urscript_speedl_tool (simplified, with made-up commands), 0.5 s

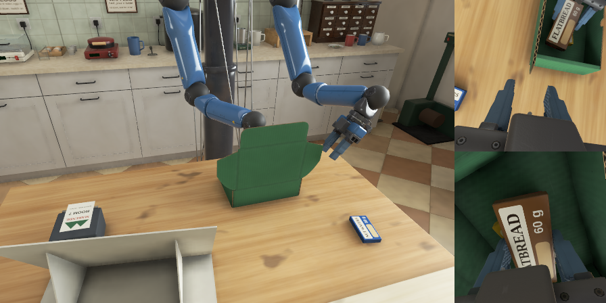R 116 634 853, 10 100 0, -2 0 100, 59. L 355 509 838, -55 82 -16, -29 0 96, 43. Base. Camera 683, 1 52 85, 100 -2 0

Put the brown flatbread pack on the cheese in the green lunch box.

right: speedl(in_tool([0.000, 0.001, 0.000, 0.00, 0.00, 0.00]), a=5)
right: rq_move(54)
left: speedl(in_tool([0.000, 0.000, 0.000, 0.00, 0.00, 0.00]), a=5)
left: rq_move(139)
set_base([0.000, 0.000, 0.000])
